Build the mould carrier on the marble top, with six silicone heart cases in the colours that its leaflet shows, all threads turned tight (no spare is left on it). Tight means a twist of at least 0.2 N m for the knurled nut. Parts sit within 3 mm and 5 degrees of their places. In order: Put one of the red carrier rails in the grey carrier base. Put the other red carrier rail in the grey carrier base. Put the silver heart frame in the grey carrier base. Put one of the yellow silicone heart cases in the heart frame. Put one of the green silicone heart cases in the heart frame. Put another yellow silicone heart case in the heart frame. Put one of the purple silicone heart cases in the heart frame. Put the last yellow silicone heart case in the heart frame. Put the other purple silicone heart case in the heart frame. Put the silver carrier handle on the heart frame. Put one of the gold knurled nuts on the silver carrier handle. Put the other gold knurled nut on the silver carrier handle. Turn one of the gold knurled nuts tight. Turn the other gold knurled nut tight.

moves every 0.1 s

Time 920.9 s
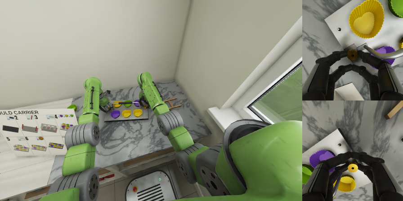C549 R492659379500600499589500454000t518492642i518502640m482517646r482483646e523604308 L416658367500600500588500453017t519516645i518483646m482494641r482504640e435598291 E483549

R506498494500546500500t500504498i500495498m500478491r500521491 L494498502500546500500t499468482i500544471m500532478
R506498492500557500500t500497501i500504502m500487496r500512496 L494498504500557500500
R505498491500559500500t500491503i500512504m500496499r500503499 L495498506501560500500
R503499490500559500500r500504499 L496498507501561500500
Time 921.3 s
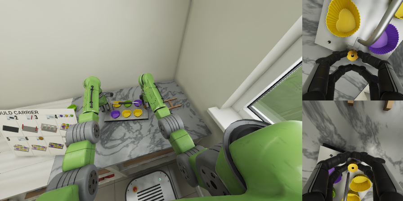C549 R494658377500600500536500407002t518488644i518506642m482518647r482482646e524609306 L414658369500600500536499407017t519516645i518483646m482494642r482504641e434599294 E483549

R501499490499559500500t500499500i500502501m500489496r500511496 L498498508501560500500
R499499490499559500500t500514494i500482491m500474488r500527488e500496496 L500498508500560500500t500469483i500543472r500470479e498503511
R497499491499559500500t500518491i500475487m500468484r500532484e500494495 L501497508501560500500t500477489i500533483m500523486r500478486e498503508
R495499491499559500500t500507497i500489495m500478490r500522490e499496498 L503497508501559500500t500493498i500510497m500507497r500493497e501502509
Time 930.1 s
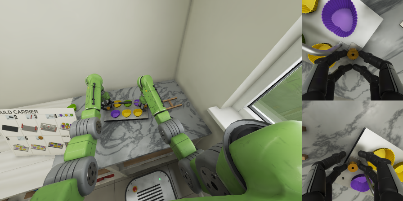C549 R493657371500600500417500445029t518477646i518522647m482523646r482478647e524611303 L416657375500600500417500445025t519521645i518480646m482493643r482508643e434600299 E483549

R500499499500500500500m500501500r500499500 Li500498499
Rt500500501 Lt500501500i500499500m500496501r500504501
Rm500499500 L501499498i500499500m500489502r500510502
R502500499500494500500t500501500 L501499497500495500500t500499501m500488503r500511503
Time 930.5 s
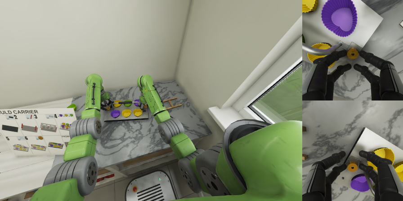C549 R492657371500600500417500445031t518476647i518523647m482524646r482477646e524611303 L416658375500600500417500445028t519523645i518478646m482490644r482511644e434600299 E483549

R504500502500474500500 L498499495500475500500t500500501i500499500m500490502r500510502
R505500504500454500500 L496499493500454500500
R505499506501443500500 L496499491500443500500m500497501e498499496
R504499507501441500500e501494502 L497499490500441500500r500502500e499500495
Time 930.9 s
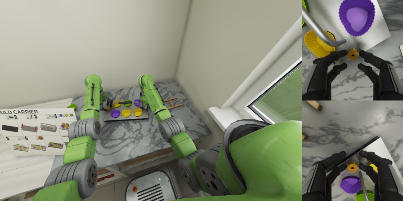C549 R494658373500600500457500410030t518477646i518523647m482523646r482477646e525609303 L414658373500600500457500410029t519523646i518477646m482479646r482522646e434600297 E483549

R502498508501441500500e500499504 L499499490500441500500e499499494
R500499508500441500500t500503500i500496500m500497500r500503500 L500500490500441500500t500497500i500502500m500503500r500498500
R498499508500441500500t500505500i500494500m500496500r500505500 L502500490500440500500t500496501i500504501m500505500r500496501
R497499507500441500500m500496500 L504499490500440500500t500496501m500505500
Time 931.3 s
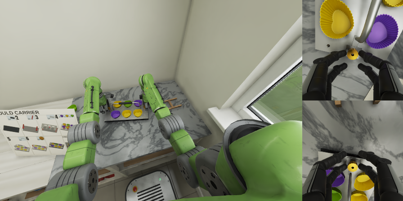C549 R494659377500600499538500408025t518480646i518521647m482521646r482479647e524607307 L414659369500600500538500408025t519520647i518479646m482480647r482521646e434601294 E483549

R495499505501441500500t500505500i500494500m500496500r500505500 L506499491501441500500t500495500i500504500m500505500r500496500
R494498504501446500500t500504500m500495500r500501500 L507499493501446500500t500498499i500502499m500501499r500498499
R496499502501466500500t500504499i500493498m500493498r500508498 L505499495500467499500t500484493i500522491m500520491r500479491
Rt500513494i500480490m500478490r500522490 L502499498500487500500t500473486i500538479m500535480r500465480
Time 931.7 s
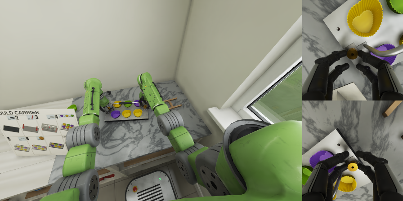C549 R492659379500600500589500454013t518485646i518514647m482519647r482481647e523603309 L416659367500600500589500454021t519517647i518480647m482487645r482514645e435599291 E483549

Rt500520489i500469482m500467482r500534482 L500499499500498500500t500469482i500545471m500538475r500462475
R502499498500506500500i500476486 L500498499500506500500t500470484i500542474m500527482r500473482
R504498496500526500500t500508496i500488494m500474488r500527488 L497498501500526500500i500541476m500526484r500473484
R506498494500546500500t500501499i500498499m500483493r500517493e503499496 L495498504500546500500t499472486i500540477m500525485r500475485e496506508
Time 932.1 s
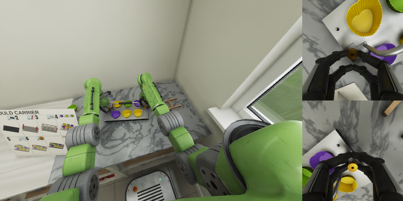C549 R493659379500600500582500443000t518493643i518503641m482517646r482482646e523604308 L416659367500600500582500443018t519516646i518482646m482496641r482506641e435600291 E483549

R506499492500557500500t500493502i500507503m500493498r500507498e504501495 L495498506500557500500t499473486i500538478m500524485e497504507
R505499491500559500500t500491503i500511504m500497499r500504499 L496498507500559500500t499474487i500537479m500523486r500477486
R504499490500559500500 L498498508500559500500t500475488i500536481m500521487r500478487
R502499490500559500500t500507497i500492496m500482493r500520492 L500498508500559500500t500476489i500535482m500520488r500479488
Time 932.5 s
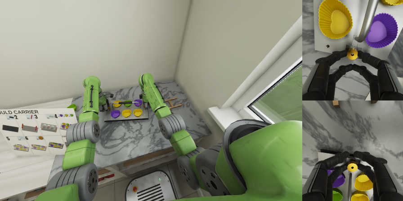C549 R494658376500600500516500401012t518484645i518512645m482518646r482481647e525606305 L414658370500600500515500401019t518517646i518482646m482496642r482506642e434600295 E483549

R500499490500559500500t500521489i500472484m500466482r500536481 L502498508501559500500i500534483r500480489
R498499490500559500500t500524487i500468479m500462477r500540476 L504498507501560500500t500483493i500525490m500514493r500486493
R496499491500560501500t500509495i500486491m500472486r500529485 L506498506500560500500t500495498i500507498m500504498r500495498
R496499493500549501500t500494501i500508502m500492496r500509496 L506498505500549500500t500501500i500499500m500499500r500500499
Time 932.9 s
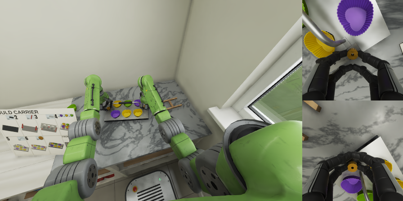C549 R494658372500600501437501423000t518492642i518502640m482517646r482482646e525611302 L415658373500600500436500423020t518517647i518482647m482495642r482506642e434600298 E483549

R500499498499508500500t500483504i500522506m500505500r500496500 L502498500500508500500t500501500m500499500r500501500e500502502
R504499503499467500500i500522507m500506501r500495501 L498499494501467500500t500501500i500498500m500499500r500501500
R506499506500445500500t500489503m500506501r500495500 L496500491500445500500t500501499i500498500m500498500r500502500
R505499507500440500500i500506501r500497500 L497500490500440500500t500503499i500495500m500492501r500508501
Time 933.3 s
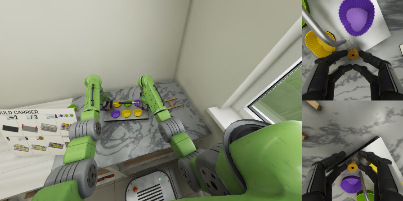C549 R494658373500600500456500410031t518476646i518523647m482522646r482478647e525610304 L414658373500600500456500410025t518520647i518480647m482493643r482508643e433601297 E483549

R502499508500440500500t500500501i500501500m500501500r500499500 L499499490500440500500t500504500i500496500m500488503r500511503
R500499508500441500500i500497500m500497500r500503500 L500500489500440500500t500496500i500504500m500495504r500505504e501500493
R498499507501441500500t500507500i500496500m500495500r500504500 L502499490500441500500t500496500i500505500
R497498507501441500500t500504500i500496500r500504500 L504499490500441500500t500495500i500505500m500502501
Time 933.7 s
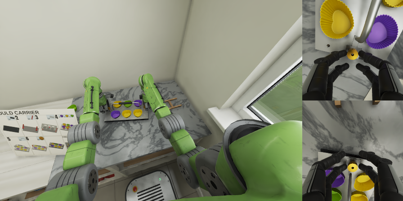C549 R494659377500600500538500408029t518477647i518522647m482521646r482479646e524605306 L414659369500600500538500408024t518520647i518480647m482484647r482516646e434602294 E483549

R495500505500441500500t500505500i500495500m500495500r500504500 L506500491500441500500t501500500
R494498504500446500500t500505500i500495500m500495500r500499500 L506500493500446500500t500486495i500521491m500520491r500481491
R496499502500466500500t500505500i500495500m500499500r500499500 L505499496500466500500t500474487i500538479m500535479r500465479
R499499500t500504498i500494497m500493497r500508497 Lt500469482i500545470m500539472r500461472
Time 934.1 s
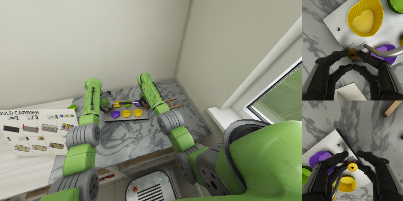C549 R492659379501600499589499454016t518484647i518517647m482519647r482479647e523601308 L416659367500600500589500454019t518517646i518482646m482495643r482506642e435600291 E483549

Rt500512494i500480491m500477490r500524491 Lt500472484i500541474m500529479r500470479
R501499498501506501500t500520489i500469482m500465481r500535482 L500498499500506500500t500477489i500535482m500523486r500477487
R504498496501526501500t500521488i500470481m500461477r500539478e502502498 L497498501500526500500t500484494i500526489m500515493r500485493
R506498494500546500500t500513493i500482489m500465481r500534482 L495498503500546500500t500489497i500520493m500509497r500491497
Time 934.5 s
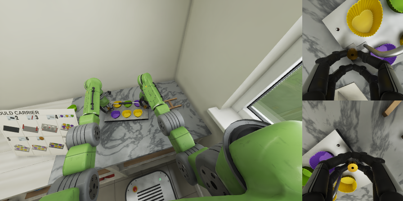C549 R493659379500600500583500444000t518493642i518503640m482517646r482482646e524602307 L416659367499600500583500444019t518517646i518482646m482495643r482506643e435600292 E483549

R506498492500557500500t500506496i500492495m500474487r500526488 L495498505500557500500t500487495i500522491m500511495r500489495
R505498491500559500500t500499500i500501500m500483493r500517494 L496499506500559499500t500484494i500525490m500514493r500486493
R503498490500560500500t500492502i500510504m500493498r500507498 L498499507500559499500t500483493i500526489m500515492r500485492
R502499490500560500500t500490503i500513505m500496499r500504499e500506500 L499499507501559500500t500482492i500527488m500516491r500484491e498504510
